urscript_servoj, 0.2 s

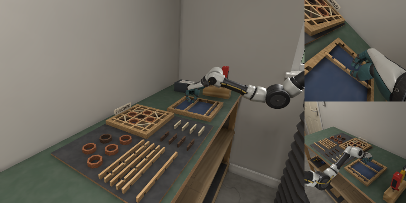R joints 32 9 76 -1 -63 5, 634 -331 56, 13 -10 -99, 98 -13 14, 10, tips 15 35 125, 24 59 126, 6 59 125, -10 40 66, -21 39 60. Torso joints 396. Base. Camera 453 741 469, 36 -86 -36, -93 -38 -2
servoj([0.5657, 0.1529, 1.3209, -0.0162, -1.0960, 0.0810])
rq_move(229)
set_thumb([0.015, 0.035, 0.125])
set_index([0.024, 0.059, 0.126])
set_middle([0.006, 0.059, 0.125])
set_ring([-0.010, 0.040, 0.066])
set_little([-0.021, 0.039, 0.060])
set_torso([0.396])
set_base([0.000, 0.000, 0.0000])

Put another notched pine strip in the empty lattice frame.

servoj([0.6221, 0.0248, 1.2479, -0.2532, -1.1226, 0.2486])
rq_move(230)
set_index([0.023, 0.060, 0.126])
set_ring([-0.010, 0.039, 0.066])
set_base([0.000, 0.000, -0.0002])
